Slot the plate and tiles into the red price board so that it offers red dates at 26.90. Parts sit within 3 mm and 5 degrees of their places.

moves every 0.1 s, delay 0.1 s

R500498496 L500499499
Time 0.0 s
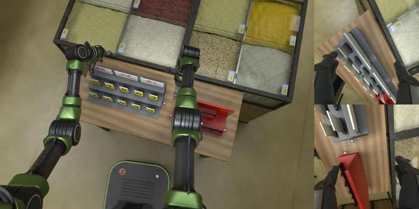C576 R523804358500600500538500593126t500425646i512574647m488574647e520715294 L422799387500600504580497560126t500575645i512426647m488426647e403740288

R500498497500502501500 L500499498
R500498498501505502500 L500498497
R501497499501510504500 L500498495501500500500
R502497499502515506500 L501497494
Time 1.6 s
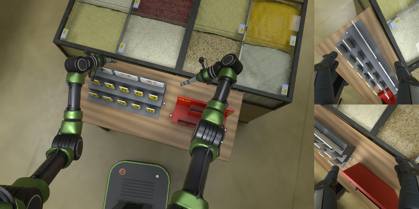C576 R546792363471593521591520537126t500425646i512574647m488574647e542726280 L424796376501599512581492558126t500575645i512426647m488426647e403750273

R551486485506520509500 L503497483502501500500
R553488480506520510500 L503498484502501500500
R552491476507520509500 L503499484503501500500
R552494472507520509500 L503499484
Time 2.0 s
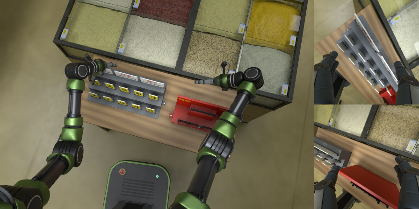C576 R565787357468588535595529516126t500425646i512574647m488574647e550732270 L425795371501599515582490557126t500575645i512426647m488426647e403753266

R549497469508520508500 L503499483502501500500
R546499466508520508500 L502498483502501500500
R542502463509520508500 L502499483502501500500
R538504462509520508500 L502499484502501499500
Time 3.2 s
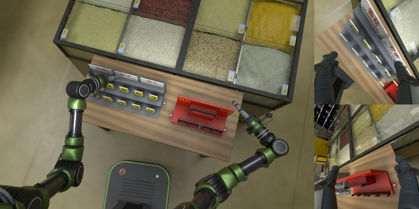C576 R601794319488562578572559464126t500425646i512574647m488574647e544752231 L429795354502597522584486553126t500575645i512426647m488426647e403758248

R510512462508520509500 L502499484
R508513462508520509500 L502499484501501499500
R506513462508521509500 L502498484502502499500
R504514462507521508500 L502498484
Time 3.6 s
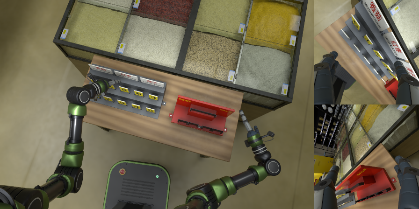C576 R605798306502553585555570455126t500425646i512574647m488574647e535757223 L430794349503597524584484551126t500575645i512426647m488426647e402759242

R502514462507520509500 L502498485502501500500
R500514462507520509500 L502498486
R499515463506520509500 L501498487501501500500
R497516463506521509500 L501497488501501500500
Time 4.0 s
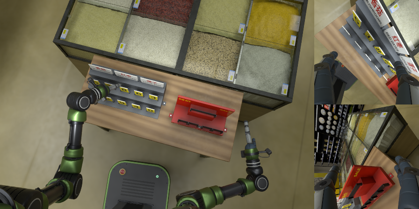C576 R606803294516548587537578450126t500425646i512574647m488574647e526759218 L430794344504597526585483550126t500575645i512426647m488426647e402760238

R496516463506521510500 L500497490
R494517463506521510500 L500498491501500500500
R492517464505520510500 L500498492
R490517465505519510500 L500498493501501500500
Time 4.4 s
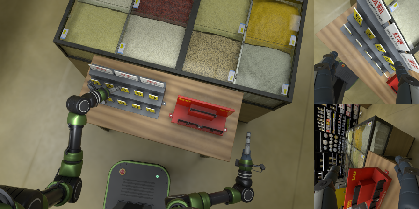C576 R604809279534544583512586450126t500425646i512574647m488574647e511760215 L431793341504596527585483549126t500575645i512426647m488426647e401760233

R490515469504517509500 L500498494
R491513476503514507500 L500498495
R494508484502509504500
hold
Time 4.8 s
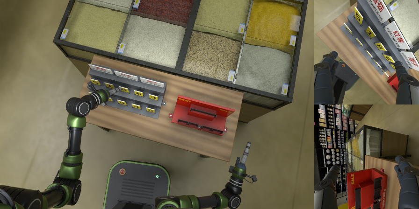C576 R602814271543544579496588453126t500425646i512574647m488574647e504760214 L431793339504596528586483548126t500575645i512426647m488426647e401760232

hold
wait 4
L499499498
R499499498
L499499498
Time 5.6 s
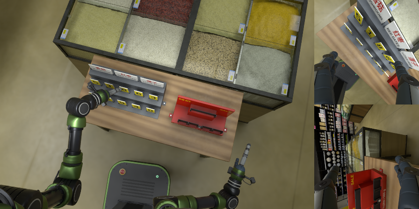C576 R601815270545544578494588453126t500425646i512574647m488574647e502760214 L431793339504596528586483548126t500575645i512426647m488426647e401760232

L499499498
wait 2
L499499499
B500502500
B501507499
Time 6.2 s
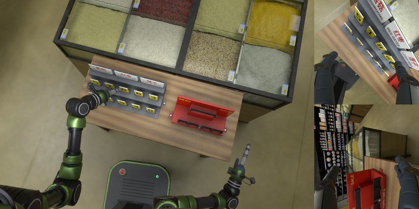C576 R601814269545544578494588453126t500425646i512574647m488574647e502760214 L431792339504596528586483548126t500575645i512426647m488426647e401760231

B503513498
B504520497
B505527497
L497500500500500499500 B507533496
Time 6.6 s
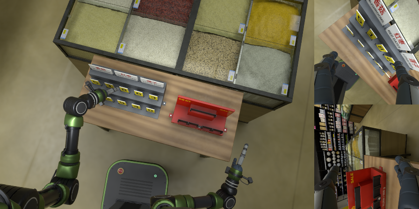C576 R596815270545544578494588453126t500425646i512574647m488574647e494760216 L426792341504596528586483548126t500575645i512426647m488426647e393760235

B508539495
B509544494
B510549494
B511554493
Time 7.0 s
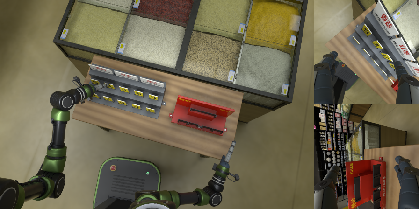C576 R579815274546544577493588453126t500425646i512574647m488574647e476760222 L410792347505596528587482546126t500575645i512426647m488426647e375760242

B511558492
B512561492
B513564492
B514567492
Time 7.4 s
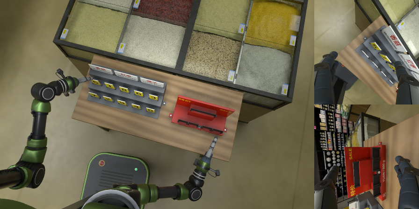C576 R556814280548544576492588454126t500425646i512574647m488574647e450760231 L389792357505596527588482544126t500575645i512426647m488426647e351760253

R499499500 B514569491
B514570491
B514570491
B514570491
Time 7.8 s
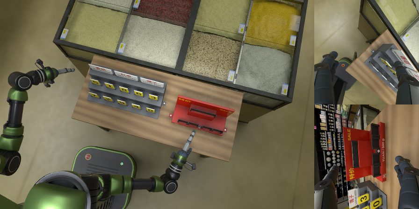C576 R528814288550544574491588454126t500425646i512574647m488574647e422760241 L363792369506596527589482542126t500575645i512426647m488426647e322760266

B514569491
B514568491
B513566491
B513563492
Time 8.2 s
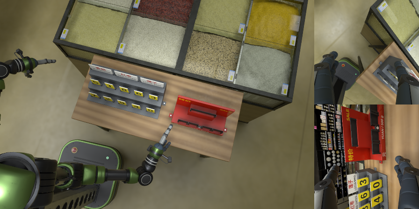C576 R501814296552544573490588454126t500425646i512574647m488574647e394760252 L339792382507596527590482540126t500575645i512426647m488426647e295760280

B512559493
B512556493
B510552493
B509547494
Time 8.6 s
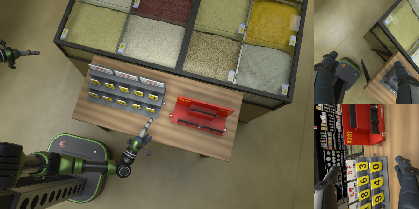C576 R478814304554544572489588454126t500425646i512574647m488574647e371760262 L318792393508596527591482537126t500575645i512426647m488426647e273760292

B508541495
L501499498 B508536495
B506530496
B504524497
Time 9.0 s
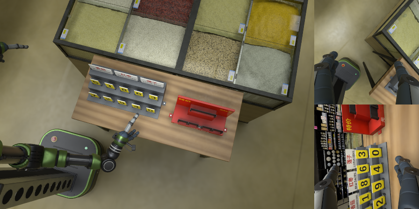C576 R464814309555544571488588455126t500425646i512574647m488574647e359760267 L305792401508596527591482536126t500575645i512426647m488426647e261760298

B503517498
B502511498
hold
hold
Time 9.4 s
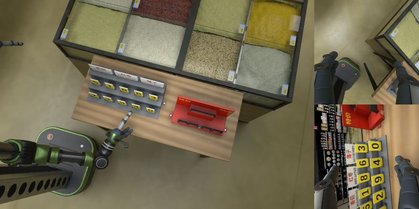C576 R457814311556544570488588455126t500425646i512574647m488574647e351760270 L298792404509596527592482535126t500575645i512426647m488426647e254760302

hold
hold
L499501500
R498498500 L498502500
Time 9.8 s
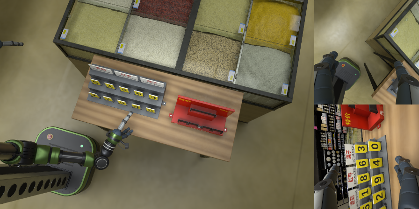C576 R458815311556544570487588455126t500425646i512574647m488574647e351760270 L300792404508596527592482535126t500575645i512426647m488426647e254760302

Re497504500 L498504499e500505500
L499505499e500507500
Re495509500 L500507498e500509500
Re495509500 L500507499e500510500
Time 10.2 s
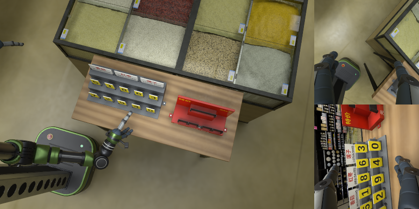C576 R457814311556544570487588455126t500425646i512574647m488574647e350761270 L299794404508596527592482535126t500575645i512426647m488426647e254761302

Re494510501 L500509499e500511500
Re494511501 L499511499e500512500
Re493513501 L499513499e500513500
R499499499e493514501 L499514499e500515500
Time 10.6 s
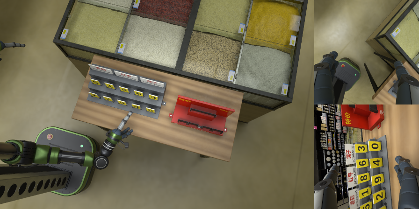C576 R457814311556544570487588455126t500425646i512574647m488574647e349765271 L299797404508596527592482535126t500575645i512426647m488426647e254765302

Re492516501 L499516499e500517500
Re492517501 L499517499e500518500
Re492518501 L499518499e500519500
Re492519501 L499519499e500520500
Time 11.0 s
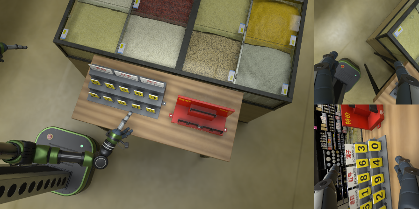C576 R457814311555544570487588454126t500425646i512574647m488574647e345771271 L299804404508596527592482535126t500575645i512426647m488426647e254773302

Re492520501 L500520499e500521500
Re492521501 L500521499e500522500
Re493522501 L500522499e500523500
Re493523501 L499523499e500524500
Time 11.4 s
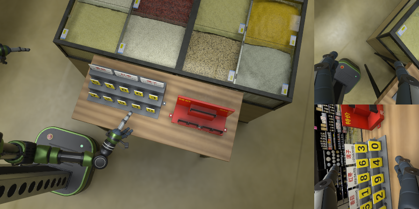C576 R457814311555544570487588454126t500425646i512574647m488574647e343779271 L299811404508596527592482535126t500575645i512426647m488426647e254780302

Re493524501 L499524499e500525500
Re494524501 L499525499e500526500
Re494525500 L499526499e500526500
Re495525500 L499527499e500526500
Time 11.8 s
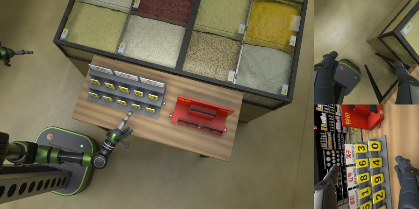C576 R457814311555544570487588454126t500425646i512574647m488574647e341785271 L299819404508596527592482535126t500575645i512426647m488426647e254787302

Re496525500 L500527499e500526500
Re496525500 L500527499e500526500
Re497525500 L500528499e500526499
Re498525500 L499528499e500526499
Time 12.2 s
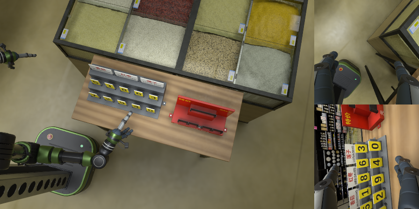C576 R457814311556544570487588454126t500425646i512574647m488574647e339796272 L299830404508596527592482535126t500575645i512426647m488426647e254798302

Re498525500 L499527499e500526499
Re499525500 L499526499e500526500
Re500526500 L500525499e500526500
Re501526500 L500526499e500526500
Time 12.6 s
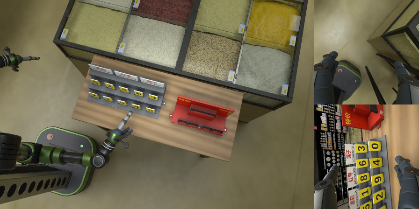C576 R457814311556544570487588454126t500425646i512574647m488574647e338803272 L299839404508596527592482535126t500575645i512426647m488426647e254805302

Re501526500 L500525499e500526500
Re502526500 L499524499e500526500
Re503526500 L499525499e500526500
Re503526500 L499525499e500526500
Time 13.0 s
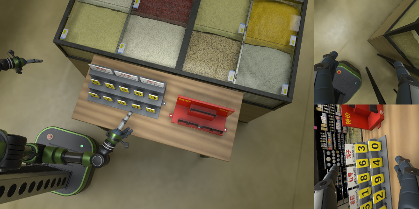C576 R457814311556544570487588455126t500425646i512574647m488574647e339812272 L299848404508596527592482535126t500575645i512426647m488426647e254814302

Re504526500 L500525499e500525500
Re505526500 L500524499e500525500
Re505526500 L500524499e500525500
Re506526499 L499524500e500525500
